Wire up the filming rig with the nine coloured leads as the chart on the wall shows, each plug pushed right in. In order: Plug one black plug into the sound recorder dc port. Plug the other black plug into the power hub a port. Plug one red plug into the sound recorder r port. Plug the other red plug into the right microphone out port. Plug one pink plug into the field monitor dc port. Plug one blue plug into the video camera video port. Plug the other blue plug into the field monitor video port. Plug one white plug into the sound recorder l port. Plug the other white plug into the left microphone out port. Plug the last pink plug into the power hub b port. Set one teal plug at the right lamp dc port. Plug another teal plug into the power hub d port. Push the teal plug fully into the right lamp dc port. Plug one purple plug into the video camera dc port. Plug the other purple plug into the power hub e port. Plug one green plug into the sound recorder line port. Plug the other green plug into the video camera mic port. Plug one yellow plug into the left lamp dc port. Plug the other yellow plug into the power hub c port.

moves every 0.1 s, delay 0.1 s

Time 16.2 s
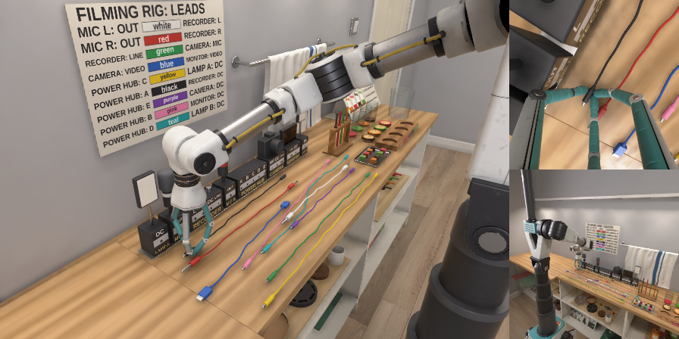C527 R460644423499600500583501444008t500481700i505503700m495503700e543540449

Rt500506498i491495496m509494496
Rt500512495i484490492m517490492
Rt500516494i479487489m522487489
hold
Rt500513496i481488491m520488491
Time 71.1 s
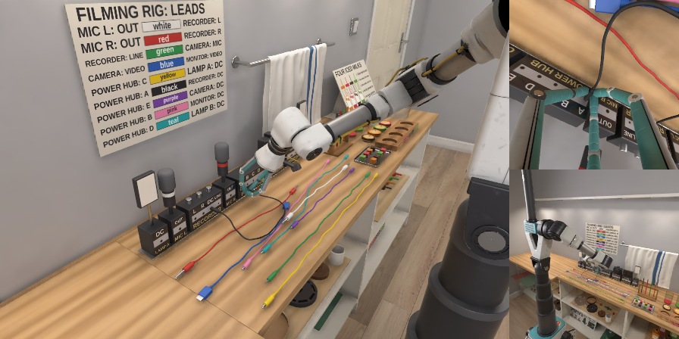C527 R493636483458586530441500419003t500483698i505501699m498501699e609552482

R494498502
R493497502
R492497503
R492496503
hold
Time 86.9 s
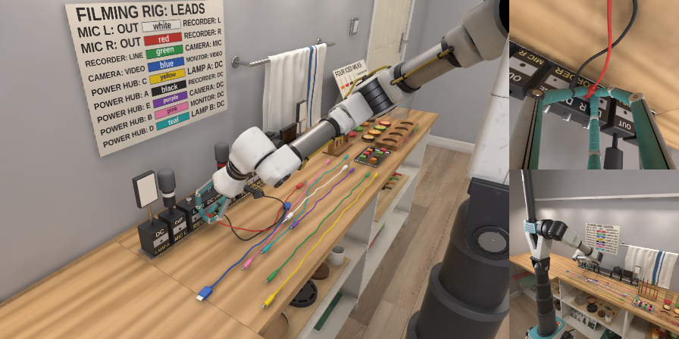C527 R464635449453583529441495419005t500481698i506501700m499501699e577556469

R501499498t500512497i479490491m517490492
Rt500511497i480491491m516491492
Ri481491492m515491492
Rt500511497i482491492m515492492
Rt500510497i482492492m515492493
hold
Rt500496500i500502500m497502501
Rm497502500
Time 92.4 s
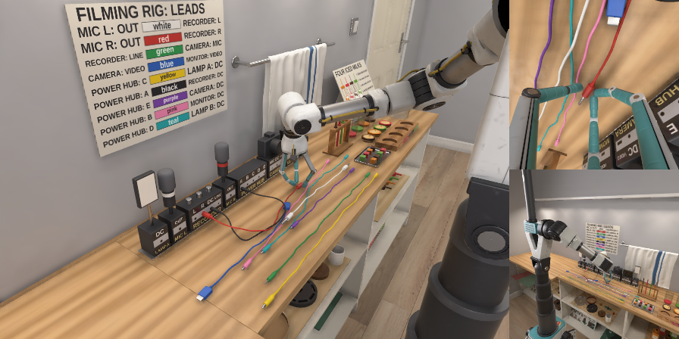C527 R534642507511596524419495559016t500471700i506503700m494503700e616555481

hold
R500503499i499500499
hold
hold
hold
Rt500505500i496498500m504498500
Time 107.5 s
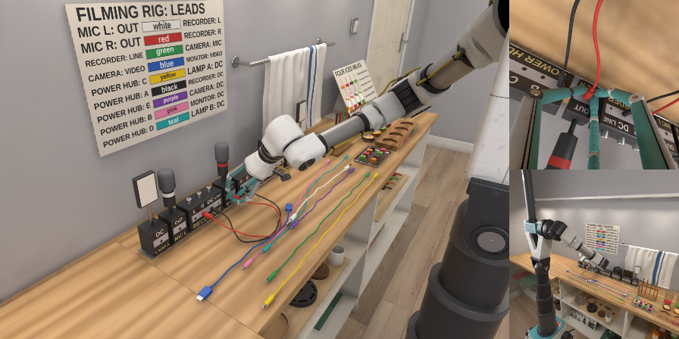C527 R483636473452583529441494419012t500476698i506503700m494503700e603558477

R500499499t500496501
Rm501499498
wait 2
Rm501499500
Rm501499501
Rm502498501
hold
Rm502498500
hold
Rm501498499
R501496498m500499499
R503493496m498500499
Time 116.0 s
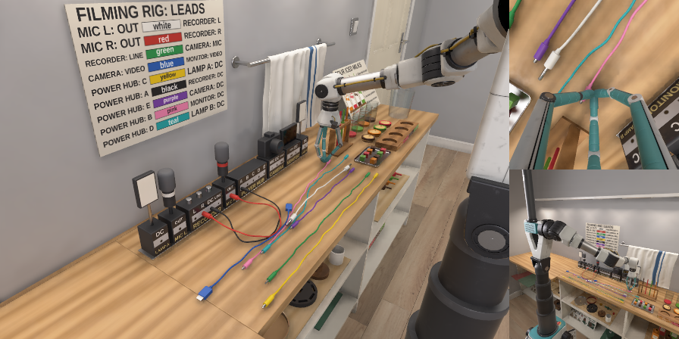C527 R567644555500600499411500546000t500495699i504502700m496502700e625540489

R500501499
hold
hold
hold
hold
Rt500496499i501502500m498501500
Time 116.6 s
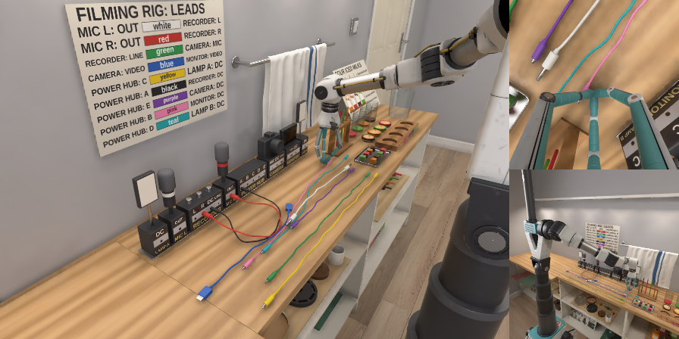C527 R567644555500600500411500546000t500495699i504501700m496502700e625540489

hold
Rt500495500
Rt500493501i501502500
Rt500493501i501503500m500502500
Rt500493500i501505500m499503500
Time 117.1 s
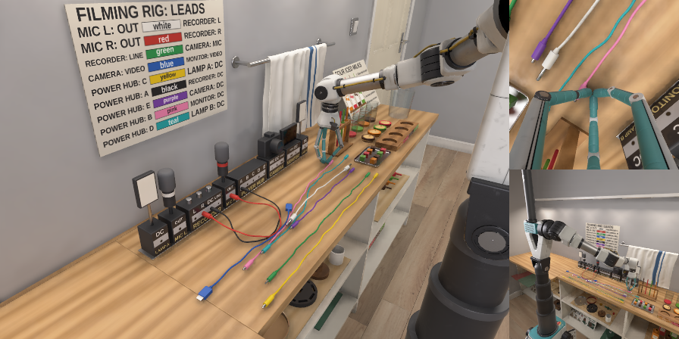C527 R567644555500600500411500546003t500487699i505502699m495502699e625540489

Rt500494500i501505500m499505500
Rt500493500i501505501m499505501
Rt500491501i500503502m499504502
Rt500490502i499500502m500502502
hold
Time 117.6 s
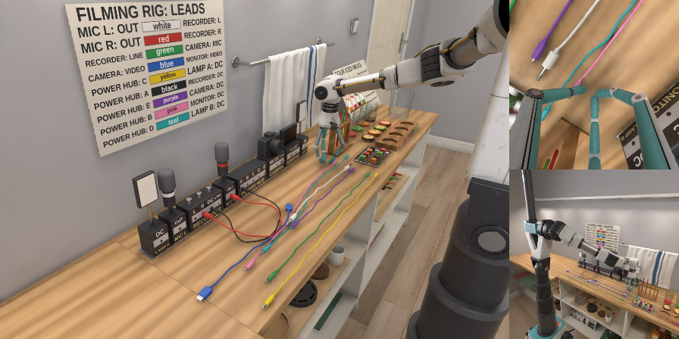C527 R567644555500600500411500546013t500476699i506505699m494505699e625540489

hold
hold
hold
hold
R501496498
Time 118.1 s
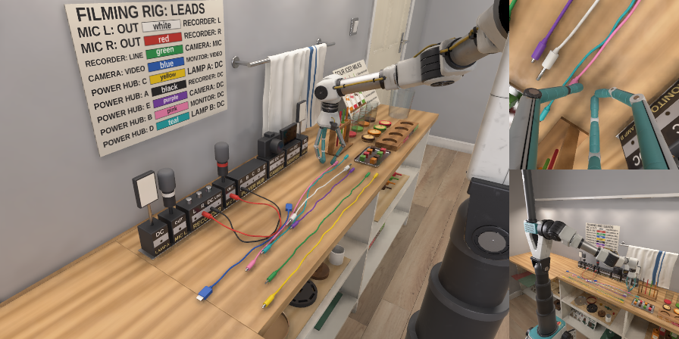C527 R567644555500600500411500546016t500471700i505505700m494505700e625540489

R501490498
R501480498t500502499i500498499m500498499
R501472498
R501471498
R501476498t500501500
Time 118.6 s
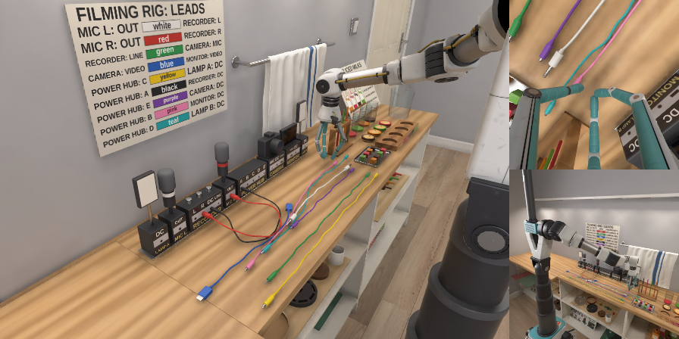C527 R567637555500600500411500546015t500473700i506503700m494503700e628538490

R501484499
hold
hold
R500498498
hold
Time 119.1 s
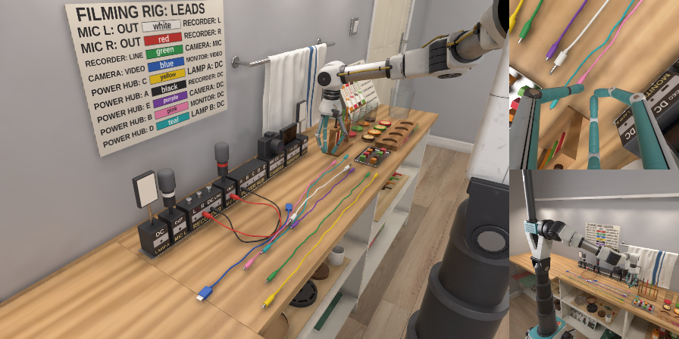C527 R567632555500600500411500546014t500473700i506503700m494503700e630535491

hold
hold
hold
R505498496500504500500
R509498494500507500500
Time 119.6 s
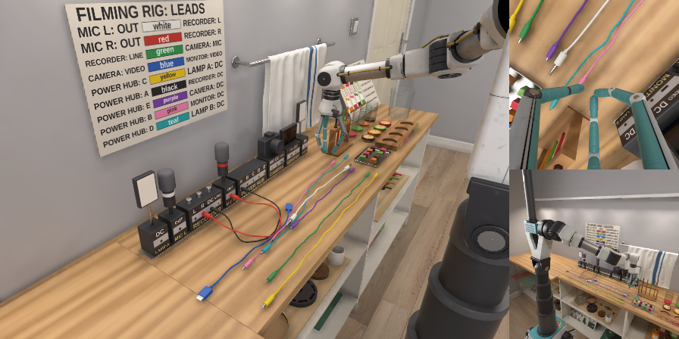C527 R567632555500600500411500547014t500473700i506503700m494503700e630535490

R513498492500509500500
R513498492500509500500
R508498494
R504499496
hold
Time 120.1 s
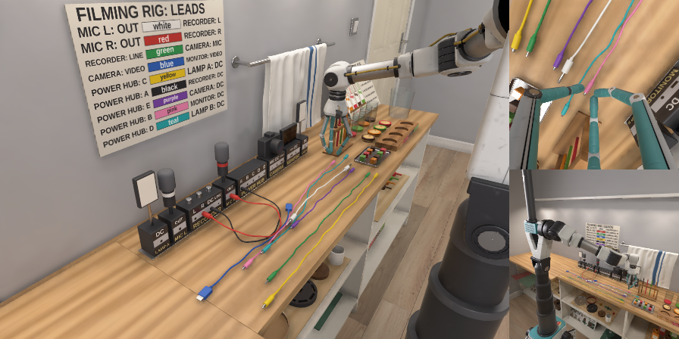C527 R572632553500600500417500556014t500473700i506503700m494503700e635534490

hold
R500498498
Rt500505501
hold
Rt500506501
Rt500507500
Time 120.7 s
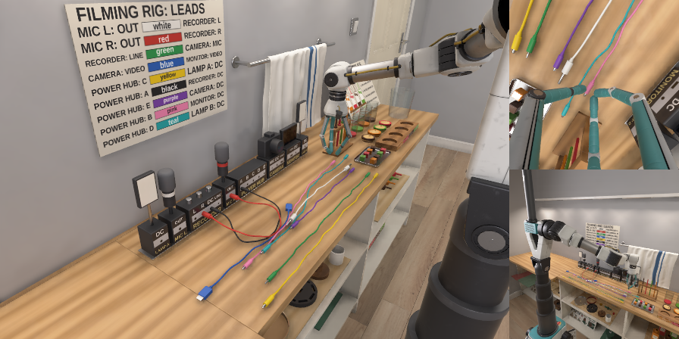C527 R572632552500600499417501556011t500478701i506503700m494503700e636534490

Rt500508499
hold
hold
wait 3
R502503499
R503508500
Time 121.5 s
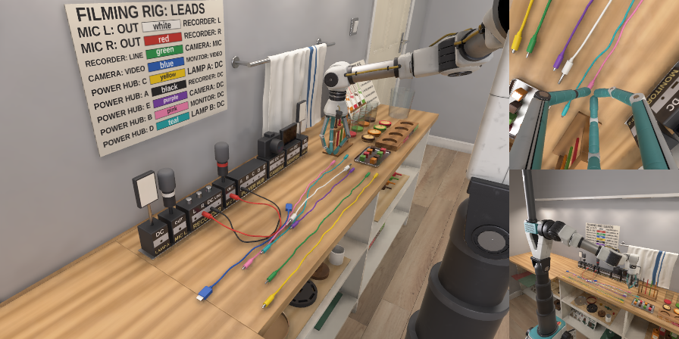C527 R572632552500600499417500556005t500486700i506503700m494503700e636534490

R505515500
R505519501
R504519500501500500500
R503516500
R501510499
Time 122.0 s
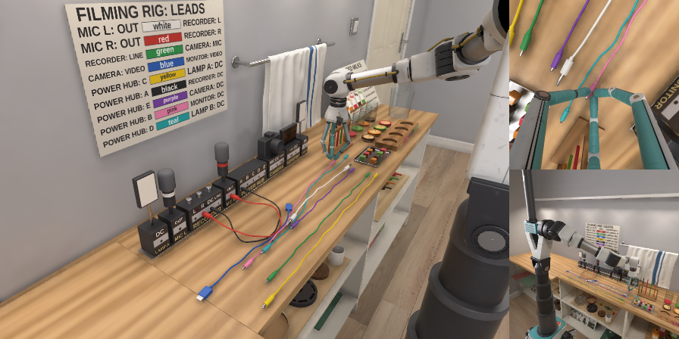C527 R573639553500600499417501557005t500486700i506503700m494503700e634537489

R499505500
R496501501
R495498502t500501500
R496494501
R498489499t500502500
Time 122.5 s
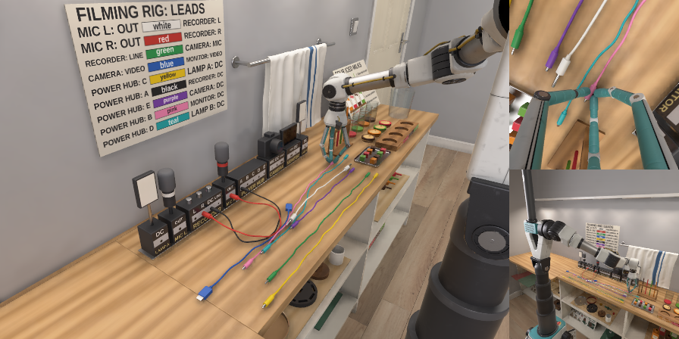C527 R573642554500600500418500557005t500486700i506503700m494503700e631539489

R498480498
R498475497
R497476496t500499500
R497481496
R497488496
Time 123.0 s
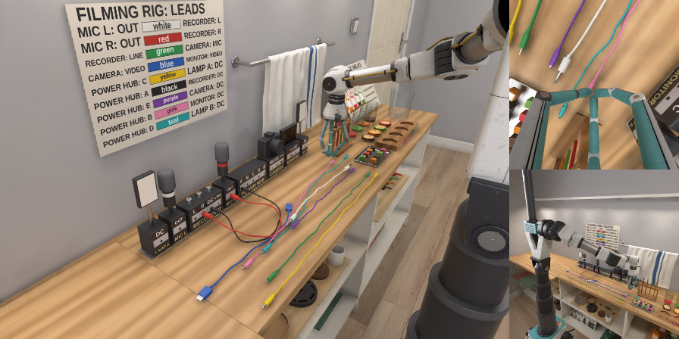C527 R571634554500600500418500557005t500487700i506503700m494503700e634535490

R499493498
hold
hold
hold
Rt500495500
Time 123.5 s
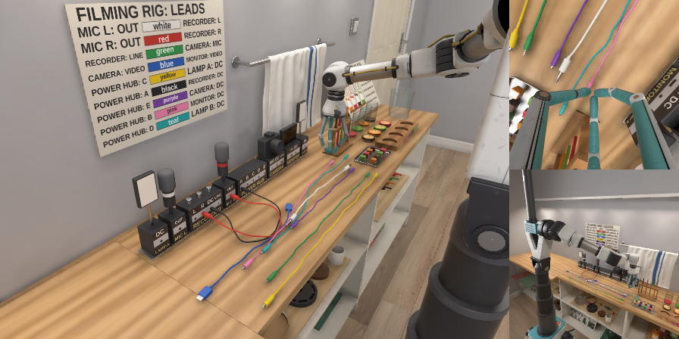C527 R571632553500600500418500557005t500487700i506503700m494503700e634535490

hold
Rt500495500
Rt500494500
Rt500494500
hold
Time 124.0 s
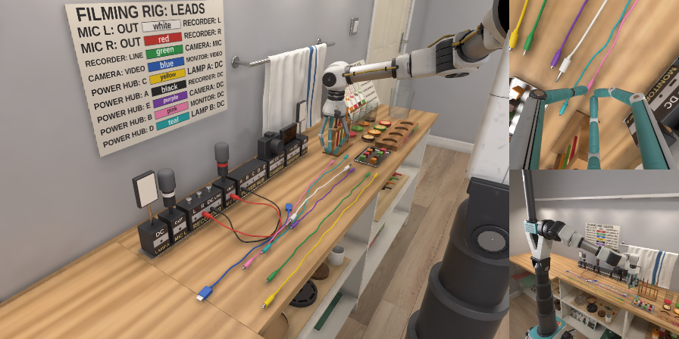C527 R571632553500600500418500557011t500479700i506503700m494503700e634535490

Rt500498500
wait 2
R500504498e495501500
R500510498500499500500
R499517498500498500500
R499522498500498500500
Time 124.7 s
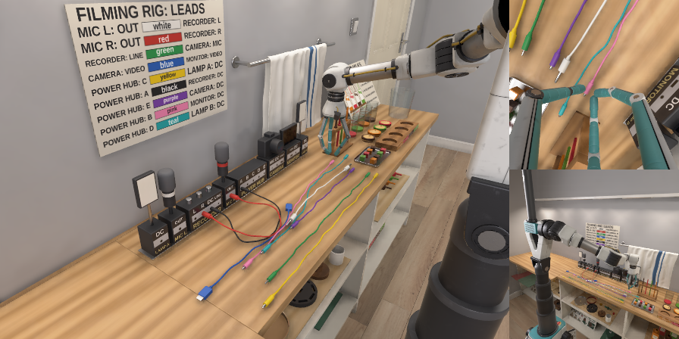C527 R571635553500600500417500556013t500476700i506503700m494503700e633535490

R500522497
R501518498
R500512498
R500508499
R500504498
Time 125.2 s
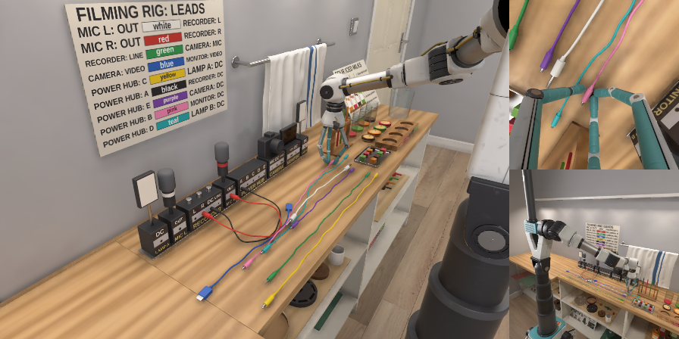C527 R570644553500600500416500555013t500476700i506503700m494503700e629539489

R501502498m501500500
Ri499502500m501501500
Rm502501500
Ri499503501
Rt500503500i498499500m502499500
Rt500505500i496498500m504498500
hold
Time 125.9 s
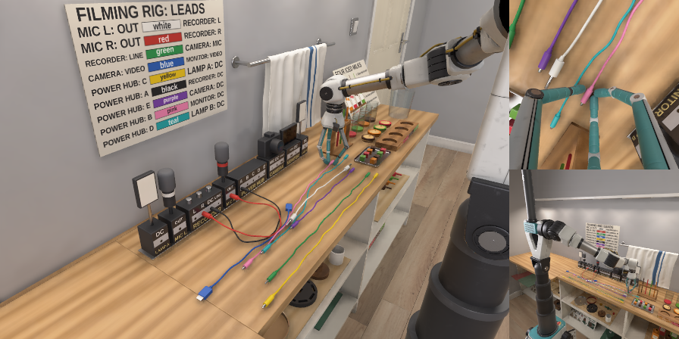C527 R570644553500600500416500555011t500477700i506503699m494503699e629539489

R501502497500499500500t500505500
R501502497t500501499i498500499m502499499
Rt500507498i490495496m510495496
Rt500513496i483491492m518490492
R501498497t500516495i478489490m521488490
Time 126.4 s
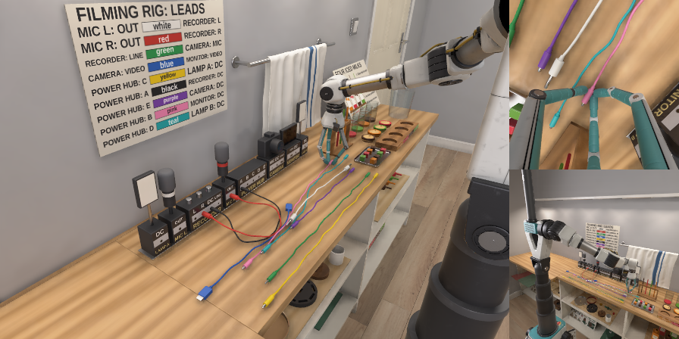C527 R570644553500600500416500554006t500482699i505502699m496502699e629539489

R501493497i479489490
R501483498t500515495i479489490m521489490
R500474499
R500471499
R500475498
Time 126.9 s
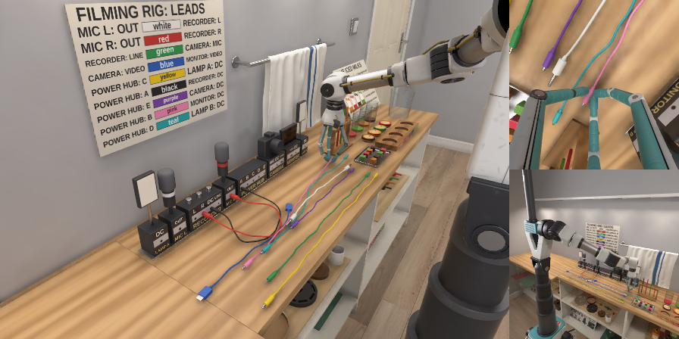C527 R571640553500600500416500554004t500483699i504501699m496501699e632537489

R500484498
R500492498
hold
hold
hold
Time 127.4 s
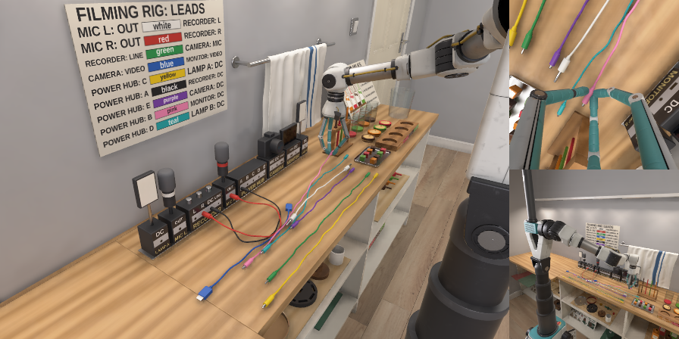C527 R570633553500600500416500554004t500483699i504501699m496501699e634535490

R497492497500498500500
R493486496501495499500
R487477494502490499500
R484474493503485499500
R484478492504477498500
R486486493506469498500
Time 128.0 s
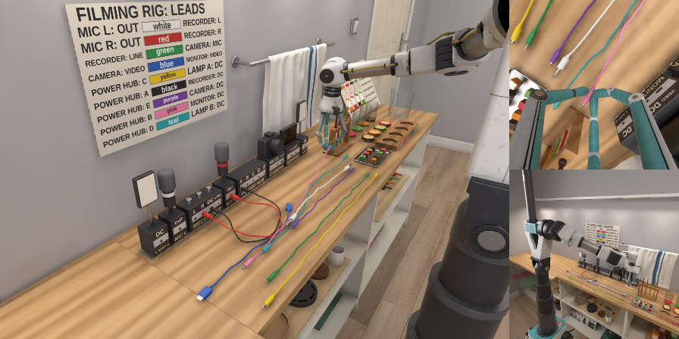C527 R566626552501600503409500542004t500483698i504501699m496501699e634532491

R488495493508462498500e505494501
R490499494509458500500
R491501493509456501500
R493501494509456502500
R493502493508456503500
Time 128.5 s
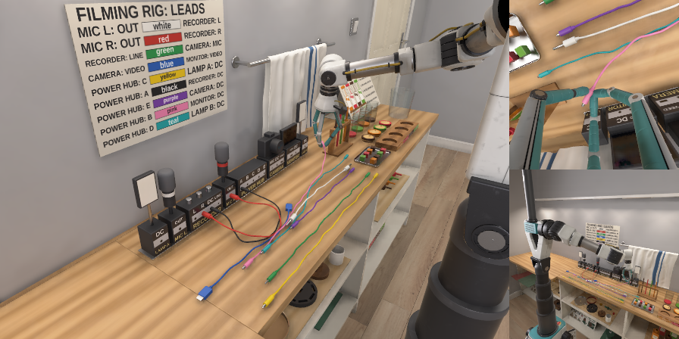C527 R560625550497599515402500481004t500483698i504501699m496501699e639529491

R492503494508457504500
R490506494507461504500
R488512494506467504500
R484517495504475504500
R482522496502483503500
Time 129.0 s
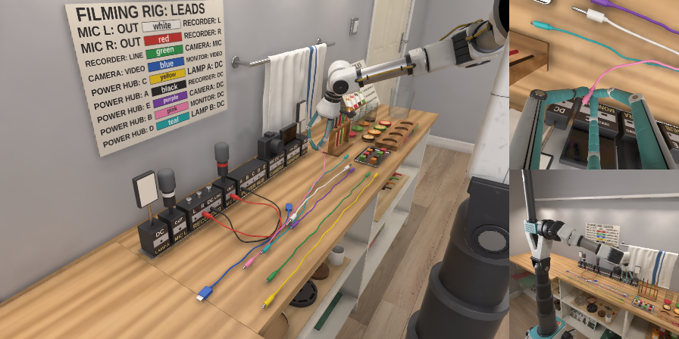C527 R555628549480596519431500428004t500483698i504501699m496501699e644528490

R480520499501491502500
R482517503501496501500
R486511505
R491507505
hold
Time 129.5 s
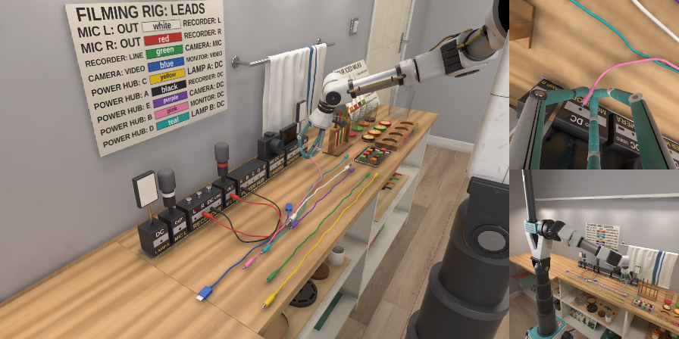C527 R546637550476595518440500420004t500483698i504501699m496501699e636535489

R498500500
hold
hold
hold
R499499499
R498499500501499501500
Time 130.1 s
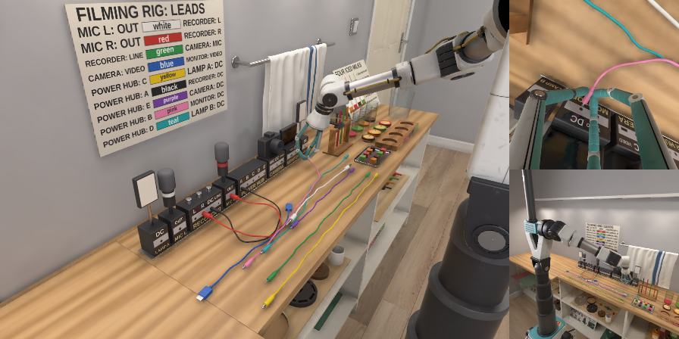C527 R545638550476595518440500420004t500483698i504501699m496501699e635535489

R496499501
R495498502501499501500
R495498501
R496498501
hold
